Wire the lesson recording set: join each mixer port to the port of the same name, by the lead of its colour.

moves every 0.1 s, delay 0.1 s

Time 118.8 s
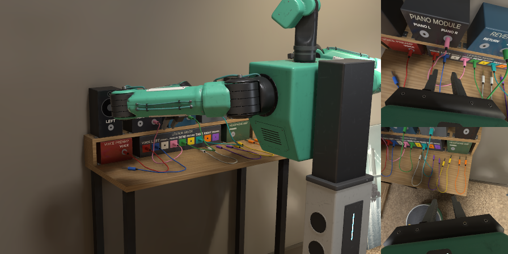C513 R607592792462588528558500581036e718566771 L476622774465577553582499557034e446578668

L484494464500485500500e494498481
L469512466500480500500e495507480
L461523470500479501500e496511481
L459528472500479501500e497511483
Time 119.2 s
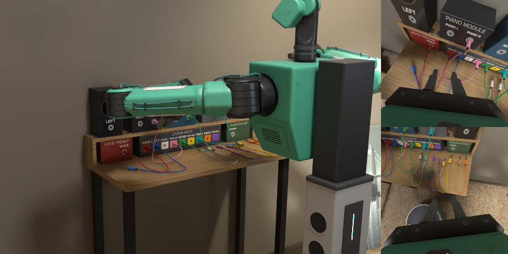C513 R607592792462588528558500581036e718566771 L468622760453577543567500574034e443576660

L459528472500478501500e497510483
L461527472500478501500
L462526472500479500500
L466524475500482500500
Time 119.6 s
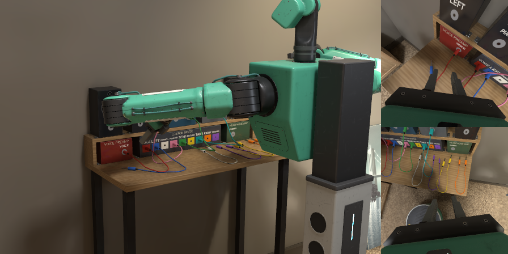C513 R607592792462588528558500581036e718566771 L450635748441577525540500592034e442581653

L472519479500485501500
L484511487500491501500
L495504495
L500501499500499500500
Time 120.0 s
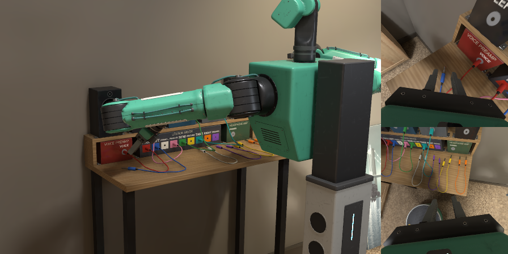C513 R606592792462588528558500581036e718566771 L440642741437576514522500598034e442585648

hold
hold
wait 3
L500499500
hold
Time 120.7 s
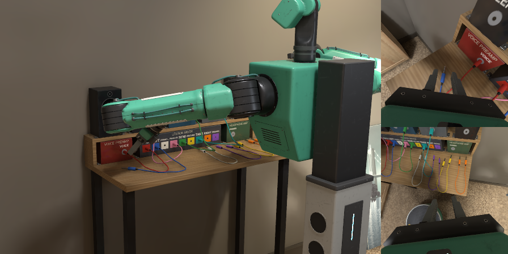C513 R606592792462588528558500581036e718566771 L440642741437577514522500598034e442586648

hold
L501500499
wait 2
L500508499500501500500e500500501
L501519499500503500500e501504501
